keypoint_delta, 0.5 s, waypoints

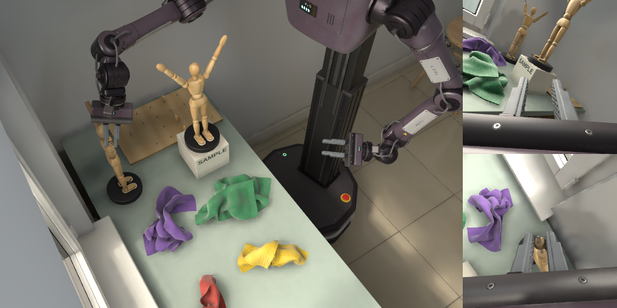R -361 1070 804, -18 91 -38, -97 -23 -11, 15. L 303 1296 944, -99 -12 5, 10 -43 90, 30. Base. Camera 2207, -1 82 58, 100 2 0

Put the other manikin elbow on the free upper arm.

R488532517494498499507501501 L500500500499500500499500500 B500500500
